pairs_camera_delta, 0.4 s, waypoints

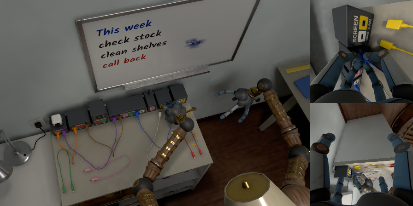R 462 28 1893, -53 45 71, -51 50 -70, 195, tips 0 -110 179, 109 0 179, 0 109 179, -109 0 179. L 93 28 1917, -29 -32 90, 84 36 40, 10, tips 0 20 177, 12 1 172, -1 -10 172, -22 -3 177. Base. Camera 1755, 4 -47 -88

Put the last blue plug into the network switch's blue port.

R: position x=+0 y=+0 z=+0 rotation rx=+0.1 ry=+0.2 rz=+0.1 thumb thumb_x=+0 thumb_y=+0 thumb_z=+0 middle middle_x=+0 middle_y=+0 middle_z=+0 ring ring_x=+0 ring_y=+0 ring_z=+0 | L: position x=-2 y=-5 z=+4 rotation rx=-0.5 ry=-0.3 rz=-0.1 grip=-10 thumb thumb_x=+0 thumb_y=-15 thumb_z=-9 index index_x=-10 index_y=-1 index_z=-7 middle middle_x=+1 middle_y=+10 middle_z=-7 ring ring_x=+22 ring_y=+11 ring_z=-12 | base forward=+0 left=-1 turn_left=+0.0
